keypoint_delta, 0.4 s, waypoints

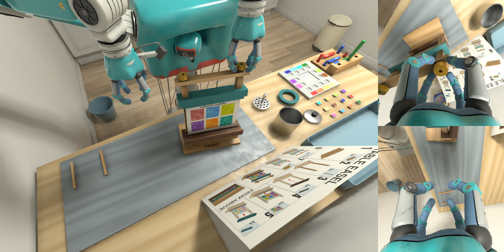R -152 340 332, 0 100 0, -53 0 -85, 40, tips 0 -27 123, 27 0 123, 0 27 123, -27 0 123. L 143 326 425, 4 98 -19, 85 7 52, 37, tips 0 25 123, 25 0 123, 0 -26 123, -25 0 123. Base. Camera 646, -2 83 55, 100 2 0

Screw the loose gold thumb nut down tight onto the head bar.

R500500500502500504497500497t500500500i500500500m500500500r500500500 L500500500493499494507502508t500496500i495500500m500505500r505500500 B500500500
